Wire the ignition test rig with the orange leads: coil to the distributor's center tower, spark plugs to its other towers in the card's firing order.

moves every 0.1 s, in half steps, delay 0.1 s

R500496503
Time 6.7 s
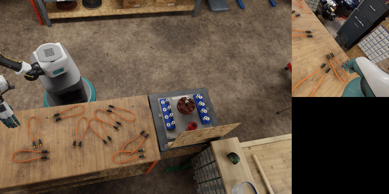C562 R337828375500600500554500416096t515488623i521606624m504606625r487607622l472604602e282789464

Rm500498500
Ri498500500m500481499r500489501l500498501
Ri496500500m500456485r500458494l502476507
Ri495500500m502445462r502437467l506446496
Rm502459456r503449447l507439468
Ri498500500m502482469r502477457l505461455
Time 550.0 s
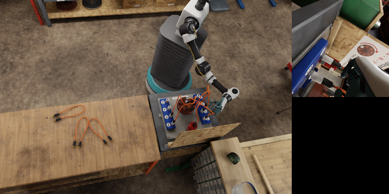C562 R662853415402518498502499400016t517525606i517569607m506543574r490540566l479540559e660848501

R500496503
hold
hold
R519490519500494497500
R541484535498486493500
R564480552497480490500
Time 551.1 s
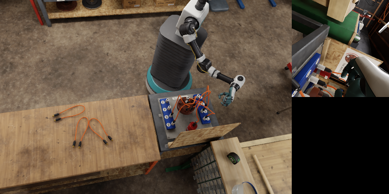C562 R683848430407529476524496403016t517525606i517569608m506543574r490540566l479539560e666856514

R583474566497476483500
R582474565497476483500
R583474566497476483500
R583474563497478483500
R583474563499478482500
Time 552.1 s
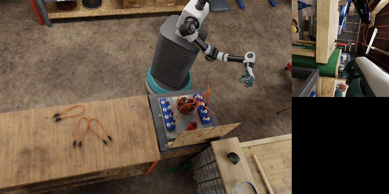C562 R728837460438553442557479420016t517525606i517569608m506543574r490540566l479539560e685852542

R530490524
R509496509500498497500
hold
hold
hold
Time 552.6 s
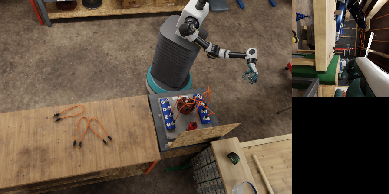C562 R735835465444556439559475423016t517525606i517569608m506543574r490540566l479539560e687850546

hold
hold
R500498503
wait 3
B501501497
B503503487
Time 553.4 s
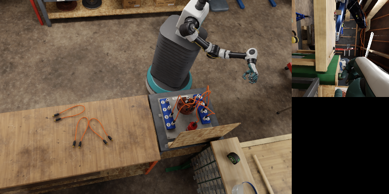C562 R736835465444556439559475423016t517525606i517569608m506543574r490540566l479539560e687850546

B506507473
B509511459
B512514447
B514516437
R499496502 B516517429
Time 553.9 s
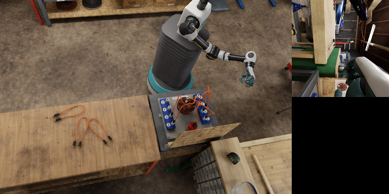C562 R725835457437556445550475417016t517525606i517569608m506543574r490540566l479539560e686850542

B517518426
B518518426
B517518427
B515516433
B513515440
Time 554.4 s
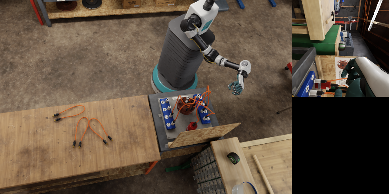C562 R696835440425556464526475407016t517525606i517569608m506543574r490540566l479539560e681850533

B511512452
B508509463
B505506477
B502502491
hold
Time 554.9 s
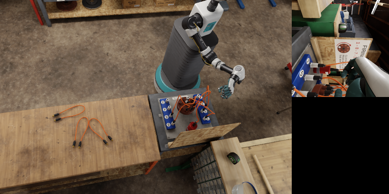C562 R676835435420556477511475404016t517525606i517569608m506543574r490540566l479539560e676850529

hold
hold
hold
hold
R500504503
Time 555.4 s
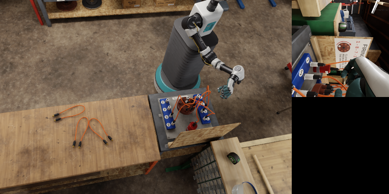C562 R675835435420556477510475404016t517525606i517569608m506543574r490540566l479539560e676850529

R500520503e501522498
R500538503e502542497
R502554501502500501500e505556496
R502548501e505554496
R500540503e506550495
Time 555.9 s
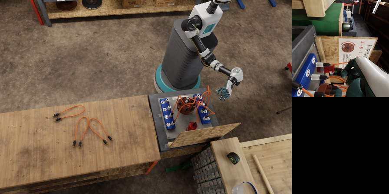C562 R675843434420556477510476403016t517525606i517569608m506543574r490540566l479539560e677857529

R502532504e506548495
R501530506e508548493
R499520504e510546490
R499504504e509530491
R500492503498500499500
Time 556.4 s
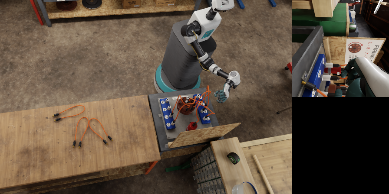C562 R675854435420556478510476403016t517525606i517569608m506543574r490540566l479539560e679871528

hold
hold
hold
hold
R503492482500502503500
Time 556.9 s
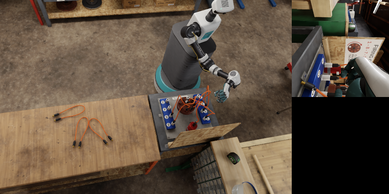C562 R675853435420556477510475404016t517525606i517569608m506543574r490540566l479539560e679872527

R505484462501506506500
R506484445501510508500
R505494442502514511500
R503522462501516516500
R501550491499518519500
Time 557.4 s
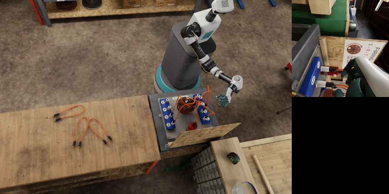C562 R676851424416551483505477403016t517525606i517569608m506543574r490540566l479539560e678862517

R502572524499514519500
R500574544499512514500
R499566549499508509500
R498546540498504506500
R500524524499502504500
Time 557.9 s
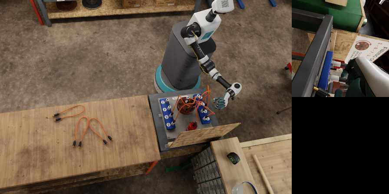C562 R676867429408539494496476403016t517525606i517569608m506543574r490540566l479539560e677867520

hold
hold
hold
hold
R489500505495494496500
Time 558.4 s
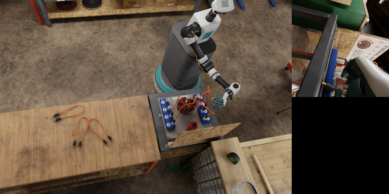C562 R676870432408538495496476403016t517525606i517569608m506543574r490540566l479539560e676870522

R477506508490488493500
R466510510489482492500
R461510509486480492500
R464508506489486495500
R472508502494494498500
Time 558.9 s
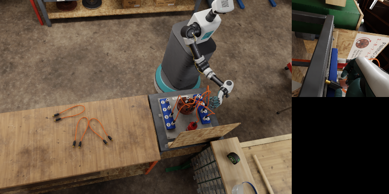C562 R669873433412542480506468406016t517525606i517569608m506543574r490540566l479539560e672881530

R477506498
R480508497
R482506497
R486504499
hold
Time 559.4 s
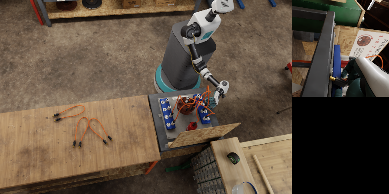C562 R663876432412542478507466406016t517525606i517569608m506543574r490540566l479539560e667885531

hold
hold
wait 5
Rt500504500i500495500
hold
R502496501t500504500i500495500
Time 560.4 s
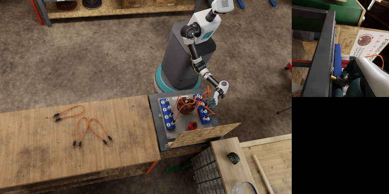C562 R662876432412542478507466406013t517527606i517566608m506543574r490540566l479539560e666885531

Ri500495500
Rt500502500i500495500
Rt500502500i500495500
Rt501503500i501495500
R500494503t500499500i500499499
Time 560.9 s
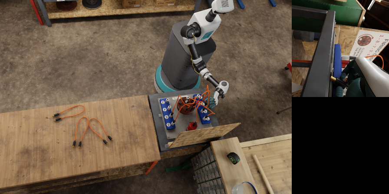C562 R663876431412542478507466406006t517531606i518560608m506543574r490540566l479539560e666885531

R500486503t501511495i502488493m500500499r500500498l500501498
R500476503t503524486i505478483m500500497r500500497l500500497
Rt505531478i507473477
R500490503t505529480i507474478m500500497r500500497l501500497
R500496503t505530480i507472478m500500497r500500497
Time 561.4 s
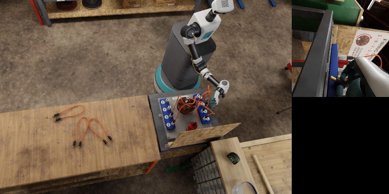C562 R662873431412542478507466406002t518534604i518558607m506543571r490540563l479539557e667885531

Rt504529481m500500497l501501498
Ri507471477m500500497r500500497l500500498
R500502503t502515492i504482490m500500499r500500499l500500499
R500512503t501500500i500499500m500500502r500500501l500500501
R500516503t501498499i500501499
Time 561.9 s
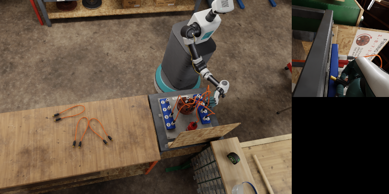C562 R662874431412542478507466406002t517535605i518560608m506543568r490540560l479540554e667885531

R500508503t500496499i500503498
Rt499491501i499507498m500500502r500500502l500500501
Rt499490502i499508499m500500503l500500502
R505494504t499494501i499505500m500500503r500500502
R511492505t500499500r500500502l500500502
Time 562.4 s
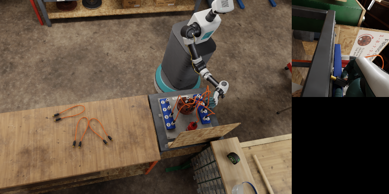C562 R662876432412542478507466406016t517525606i517568607m506543572r490540563l479540557e666885531

R520488507i500500501m500500502r500500502l500500502
R526484509r500500502
R527482510
R524484508l500499501
R515488506
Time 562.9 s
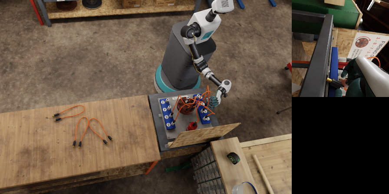C562 R668873433412542478507466406016t517525606i517569608m506543574r490540566l478540559e670883531

hold
hold
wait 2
R499498502
R494500501502502501500
R490504500502504501500
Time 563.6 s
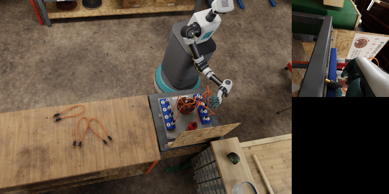C562 R668873433412542479507467406016t517525606i517569608m506543574r490540566l478539560e671883531

R487504501502504501500
R486504499502504501500
R486502499502504501500
R487502498502504501500
R488504499503504502500
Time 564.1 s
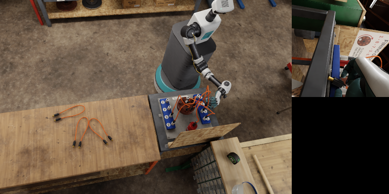C562 R665875432411542483504469405016t517525606i517569608m506543574r490540566l478539560e669883530

R490502500503504502500
R492500501502504501500
R496498502
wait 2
R503494502t500505500i500495500
R506492502
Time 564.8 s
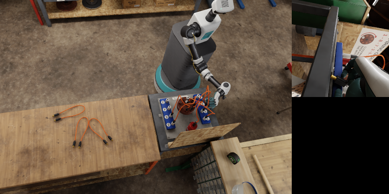C562 R663876432410541486502470405016t517525606i517569608m506543574r490540566l478539560e668883528

Ri501495500
Ri501495500
Rt500501500i501495500
Rt500502500i500495500
Rt500503500i500495500
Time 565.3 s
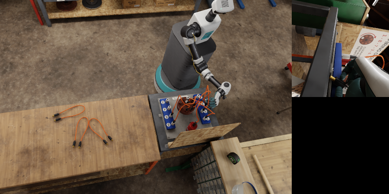C562 R663875432410541486502470405006t517530606i518561608m506543574r490540566l478539560e668882528

R500494503t500504500i500497500
R500486503t501505498i501494497m500500499
R500476503t502518490i504483488m500500497r500501498l501501498
Rt504528480i506474478r500500497
R500490503t505531477i508472475m500500497l501501497
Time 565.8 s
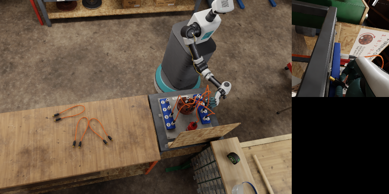C562 R663873432410541485502470405004t517532607i518559608m506543573r490540565l478539559e669882528

R500496503t505533474i508470474m500500497r500500497
Rm500500497r500500497l500500498
Rm500500497r500500497l500500498
Rm500500497r500500497l500500498
R504484498501498498500
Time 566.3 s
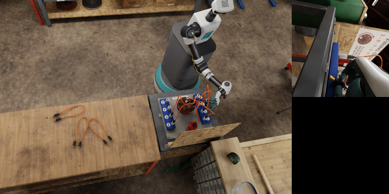C562 R663872432410541486502470405003t518533608i518559608m507543568r491540561l479540555e669881528

R507462490503496492500t504532472m500500497r500501497l500501498
R512438474509492484500
R517424456514484473500
R523418445518478469500m500501498r499501499l500501498
R526416447518472469500
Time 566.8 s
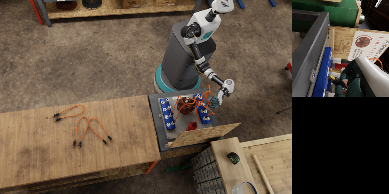C562 R667861425418554482506477403003t518534608i518560608m507543564r491541557l479541553e672870518

R527420453518470471500
R526422457517466473500t504531472m500501499r500501499
R526424464516464475500
R524426470514462478500
R525428476514460481500
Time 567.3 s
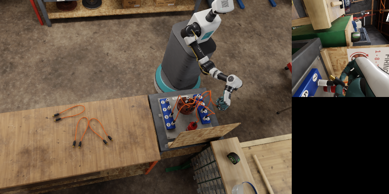C562 R673844413438574474527488404004t518534608i518560608m507545562r490542556l478542551e672855508

R523432479513458482500
R521438485509456484500
R517438487506456485500
R516442492505456486500
R514444495504454488500
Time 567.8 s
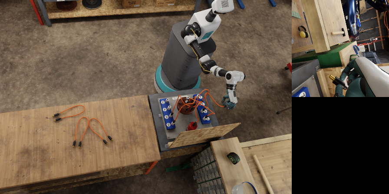C562 R680827406464585462562491422004t518534608i518560608m507545562r490542556l478542551e666837498

R510450500503454490500
R505452504501454491500
R501456506499454492500
R497460508496454492500
R495464511493454492500
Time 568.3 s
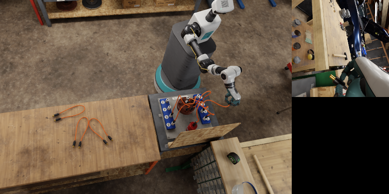C562 R683816406486588454585487449003t518535607i518561608m507545562r490542556l478542551e659830494

R491468513493454492500
R488470513492454494500
R481474516489454495500
R477480518488454493500
R473484520488456493500
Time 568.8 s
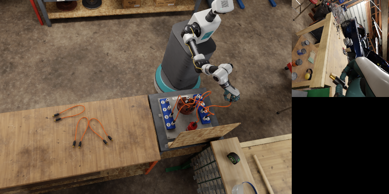C562 R681809408511584447597480488003t518535607i518561608m507545562r490542556l478542551e647826490

R469490522485456494500
R463494523483458493500
R457500525482458494500
R453504527480458493500
R449508529480458493500
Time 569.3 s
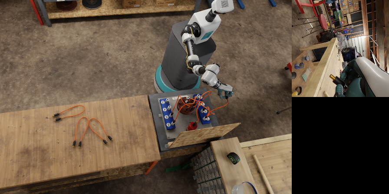C562 R671807413539574445591476533003t518535607i518561609m507545562r490542556l478542551e629829487

R445514532479460492500
R438520534477460491500
R431526537475462490500t503529474r500501500
R425530539474464488500
R419536540472466487500t504530474i508467473
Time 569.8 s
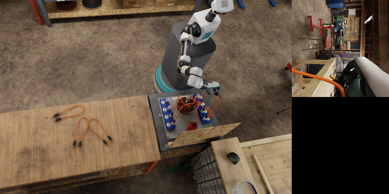C562 R656811421563558448572481567003t518535607i518561609m507545562r490543556l478542551e608835490

R411544541472468484500
R405550539471472482500
R401552527471482482500
R400554511473496480500
R406554486474512481500
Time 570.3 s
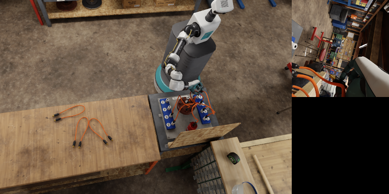C562 R635821429580537453554491584003t518535607i518562609m507545562r490543556l478542551e588840499

R418552460477526483500
R430548439482534487500
R443546432489536492500
R461542445494530495500
R481538469497518498500
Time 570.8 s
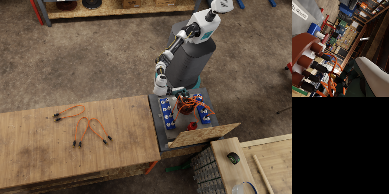C562 R613835416569516429572497570002t519537606i518562609m507545562r490543556l478542551e577843507

R494530491497508500500
R500524500
R502514504500502500500
R502506504
hold
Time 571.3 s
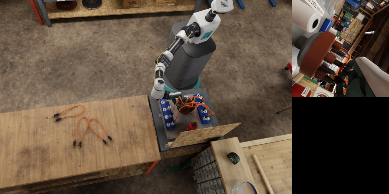C562 R612842412565514425576497565002t519537606i518562609m507545562r490543556l478542551e577845508

hold
hold
R499498504498500503500
R496502505495500506500
R496504505494500508500
R498504506495500506500
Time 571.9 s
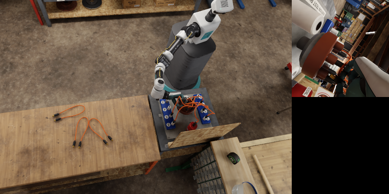C562 R611843412564515425576500565002t519537606i518562609m507545562r490543556l478542551e576845509

R499506504496500505500
R499508504
R502508504
R502506504
hold
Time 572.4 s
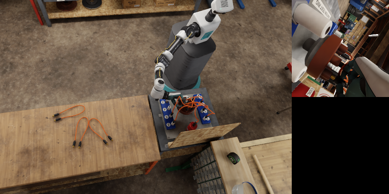C562 R611846413564515425576504565002t518537606i518563609m507545562r490543556l478542551e576845509

hold
Rt505528476i508465471
hold
hold
R499500504
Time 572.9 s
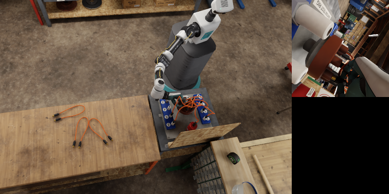C562 R611846412564515425576504565001t517538605i518563609m507545562r490543556l478542551e576846509

hold
hold
hold
hold
R500498500509500491500
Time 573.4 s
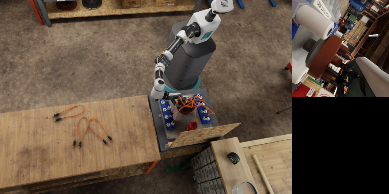C562 R611846413564515425576504565001t516538605i518563609m507545562r490543556l478542551e576846509

R498496499513500485500
R500496500509500487500
hold
R502496504501500498500
hold
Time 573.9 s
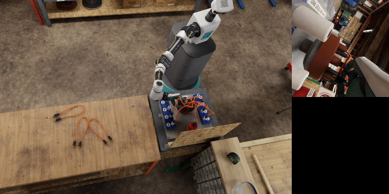C562 R610846412565515426576494565001t517538605i518563609m507545562r490543556l478542551e578845508

hold
hold
R502506501
R502514501500500500500
R500516500502500501500
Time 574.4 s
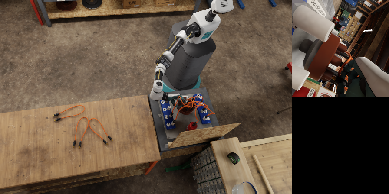C562 R611847412565515426575494565001t516539605i518563609m507545562r490543556l478542551e579845507

R498516499
R498510499
hold
hold
hold
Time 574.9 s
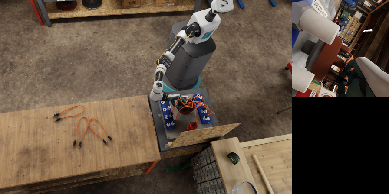C562 R610848412566515426575493565000t515539605i518564608m507545562r490543556l478542551e579845506

hold
R498514499
R497520498502500501500
R496524499503500502500
R495528496t508525479i509463473
R495526496502502504500
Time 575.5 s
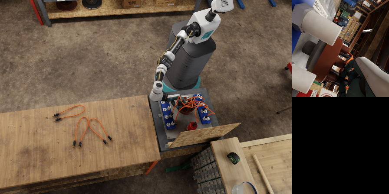C562 R610849412566516426575493566000t513541604i517565608m507545562r490543556l478542551e580845505

hold
hold
hold
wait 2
R500506500
R500500503500500500500
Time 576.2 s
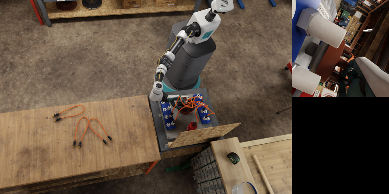C562 R610850411565517426576493565000t514541604i517566608m507545562r490543556l478542551e581845505

R502492504
R502486507497500500500
R502484507
hold
R502486507498500499500
